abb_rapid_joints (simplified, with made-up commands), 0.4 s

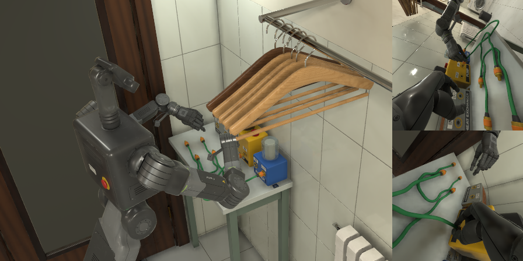R joints 49 11 -65 76 41 -50 -28, 540 57 863, 40 -10 -91, 24 97 -1, 0, tips 15 38 124, 16 57 125, 7 45 63, -10 43 56, -22 42 51. L joints 22 36 -6 76 94 -68 -104, 532 299 907, 55 -24 -80, -7 94 -33, 19, tips 15 -23 124, 15 -70 125, 6 -44 75, -10 -40 66, -22 -39 60. Torso joints 372. Base. Camera -486 -1259 2163, 45 70 -56, 80 -59 -10
T_ROB_R: MoveAbsJ [49.3,10.9,-64.6,75.9,40.9,-50.2,-27.6], v10, fine, tool0;
T_ROB_R: g_MoveTo 0.0;
T_ROB_R: Set_thumb [14.7,37.6,124.2];
T_ROB_R: Set_index [15.8,57.3,125.3];
T_ROB_R: Set_middle [6.6,45.1,62.6];
T_ROB_R: Set_ring [-10.4,43.4,55.7];
T_ROB_R: Set_little [-22.0,41.9,51.0];
T_ROB_L: MoveAbsJ [22.2,36.3,-5.9,76.1,93.9,-68.4,-103.5], v10, fine, tool0;
T_ROB_L: g_MoveTo 18.5;
T_ROB_L: Set_thumb [14.8,-23.4,124.5];
T_ROB_L: Set_index [15.2,-70.3,125.3];
T_ROB_L: Set_middle [6.3,-43.6,74.7];
T_ROB_L: Set_ring [-10.0,-40.0,66.0];
T_ROB_L: Set_little [-21.5,-39.2,59.9];
Set_torso [372.3];
Set_base [0.0,0.0,0.0];

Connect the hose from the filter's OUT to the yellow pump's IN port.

T_ROB_R: MoveAbsJ [50.1,10.4,-64.0,73.4,44.0,-49.7,-29.7], v30, fine, tool0;
T_ROB_R: Set_thumb [16.7,51.8,119.1];
T_ROB_R: Set_index [18.9,43.1,120.2];
T_ROB_R: Set_ring [-10.2,42.8,55.8];
T_ROB_R: Set_little [-21.2,41.1,50.8];
T_ROB_L: MoveAbsJ [22.2,36.3,-5.8,76.2,93.9,-68.4,-103.5], v10, fine, tool0;
T_ROB_L: g_MoveTo 18.7;
T_ROB_L: Set_thumb [14.8,-23.1,124.5];
T_ROB_L: Set_index [15.1,-70.5,125.3];
T_ROB_L: Set_middle [6.3,-43.6,74.8];
T_ROB_L: Set_ring [-10.1,-39.9,65.4];
T_ROB_L: Set_little [-21.3,-39.2,60.0];
Set_base [0.1,0.0,0.0];
